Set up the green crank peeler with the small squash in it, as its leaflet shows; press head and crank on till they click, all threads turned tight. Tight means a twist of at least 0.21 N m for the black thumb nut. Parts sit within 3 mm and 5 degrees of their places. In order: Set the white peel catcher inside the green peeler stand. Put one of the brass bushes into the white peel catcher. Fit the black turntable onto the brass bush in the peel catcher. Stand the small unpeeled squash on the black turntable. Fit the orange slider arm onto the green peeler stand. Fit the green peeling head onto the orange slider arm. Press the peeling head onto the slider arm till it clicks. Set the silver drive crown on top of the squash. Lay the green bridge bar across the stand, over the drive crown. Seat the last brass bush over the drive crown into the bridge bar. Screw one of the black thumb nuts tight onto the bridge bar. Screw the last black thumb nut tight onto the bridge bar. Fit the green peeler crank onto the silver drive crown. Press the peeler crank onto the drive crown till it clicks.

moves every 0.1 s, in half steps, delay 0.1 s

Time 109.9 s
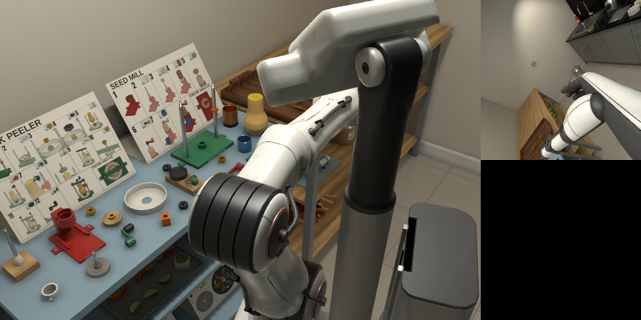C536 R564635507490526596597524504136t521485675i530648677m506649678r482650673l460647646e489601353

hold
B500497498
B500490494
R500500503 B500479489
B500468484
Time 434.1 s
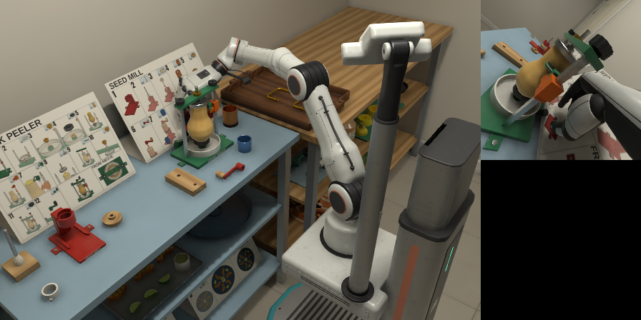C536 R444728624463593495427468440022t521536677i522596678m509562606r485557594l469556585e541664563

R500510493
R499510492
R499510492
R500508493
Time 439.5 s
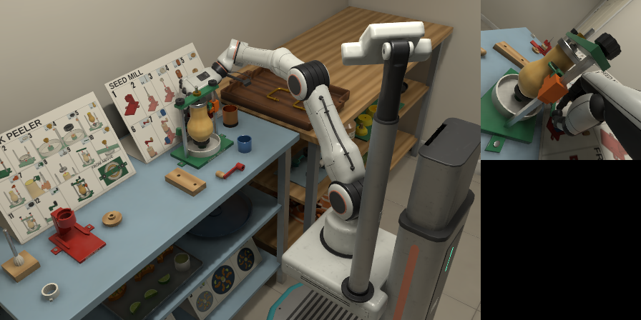C536 R444728623463593495427468440005t522548676i523585678m510564590r486561580l469560572e541664562

R509452522
R507454520
R507452520
R505458516t503516495
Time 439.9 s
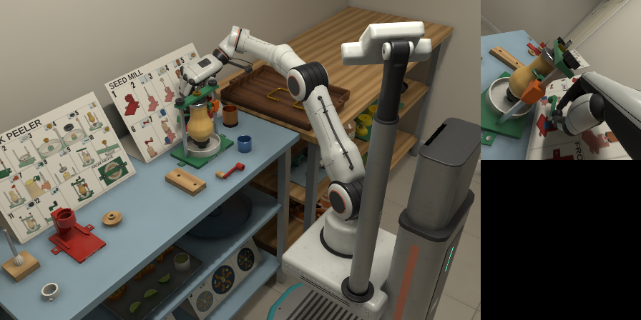C536 R446718628463593495427468440005t522548676i523585678m510564590r486561580l469560572e541666565

R506468512
R504480508
R503490502
hold
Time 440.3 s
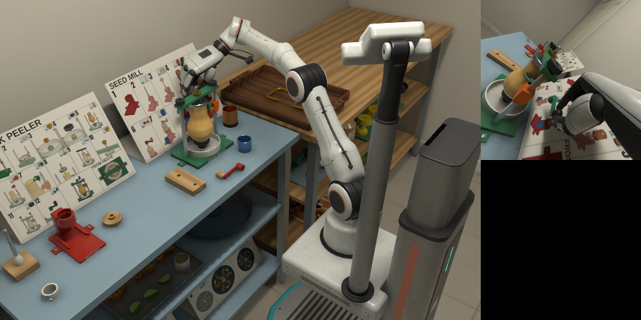C536 R447712631463593495427468440005t522548676i523585678m510564590r486561580l469560572e541668568

hold
R502486497501502498500
R505468494504506498500
R508440489505514496500
R512416484508520493500
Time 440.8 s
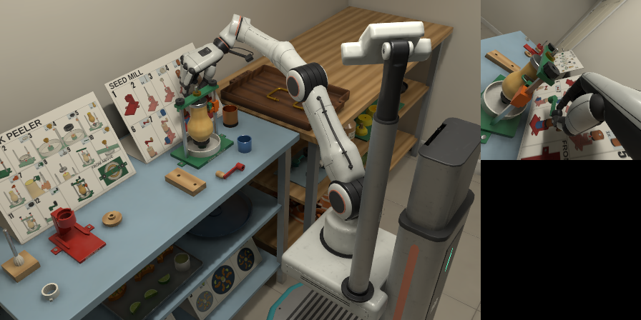C536 R447708631464593498424470442005t522548676i523585678m510564590r486561580l469560572e543665564

R514398481510522490500
R514392478510524490500
R519398472511526488500
R526400459512530487500
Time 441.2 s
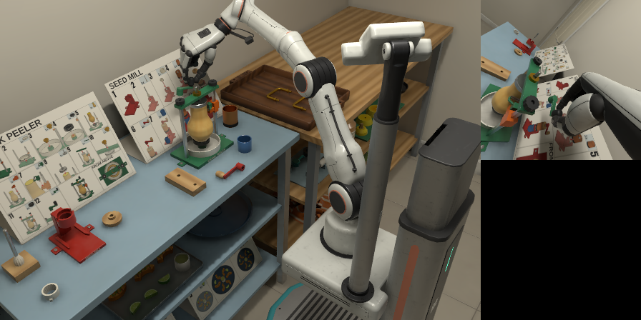C536 R450689628471595508415478453005t522548676i523585678m510564590r486561580l469560572e545658556

R538414443512532487500
R547430428511532486500
R549448425508530486500
R547460428508526486500
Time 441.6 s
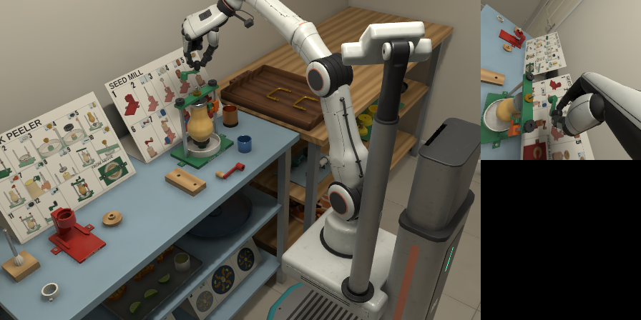C536 R458671617485596521404490474005t522548676i523585678m510564590r486561580l469560572e553648538

R539478442507520488500
R526496459503514492500
R513514480501508496500
R505520494
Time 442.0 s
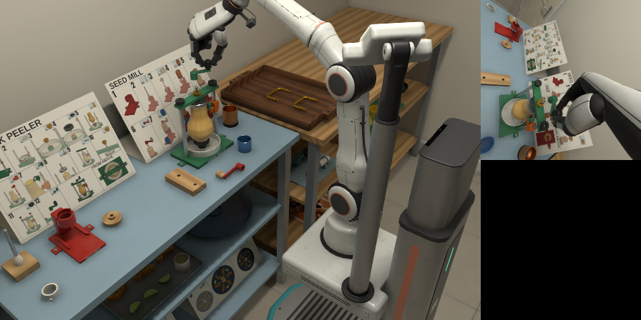C536 R467666605496596528401499490005t522548676i523585678m510564590r486561579l469560572e562643522

R501514498
hold
hold
hold
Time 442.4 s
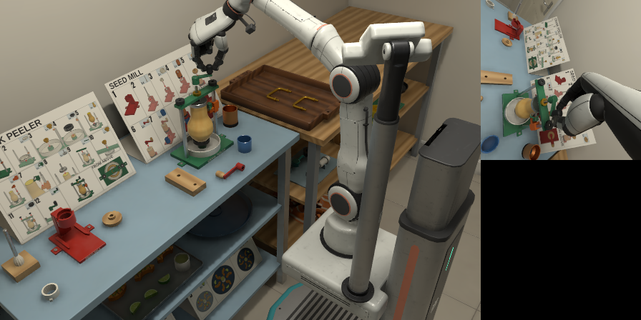C536 R467669604497596528400500491005t522548676i523585678m510564590r486561579l469560572e564643520

R503504500
R503508500500500503500
R503512500
R503512500t504516495
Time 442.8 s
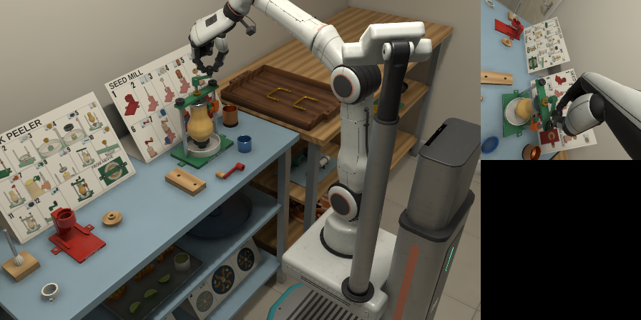C536 R468671604496596528400499491005t522548676i523585678m510564590r486561579l469560572e565643519

R503512500
R501510498
hold
hold
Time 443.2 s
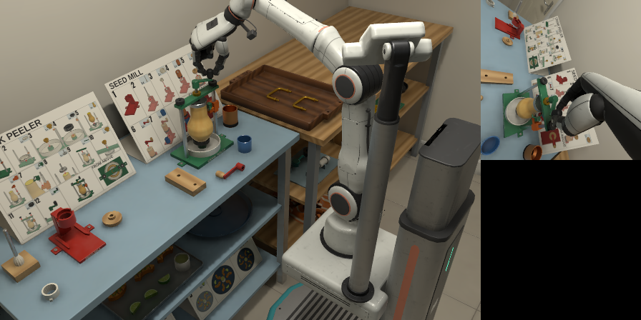C536 R468673604496596528400499491005t524548676i523585678m510564590r486561580l469560572e565642518

R502498501
hold
Rt501516495
hold
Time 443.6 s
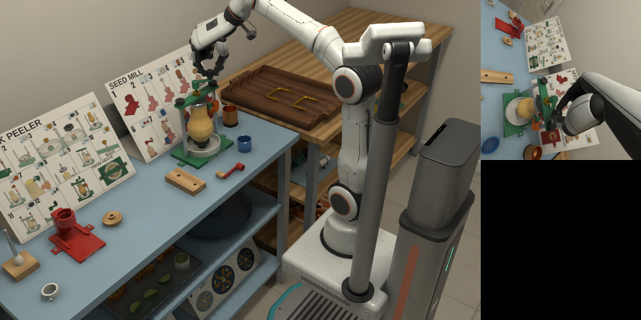C536 R468673604496596528400499491005t524548676i523585678m510564590r486561579l469560572e565642519

R501500498
R501504498
R503508500
R502508501
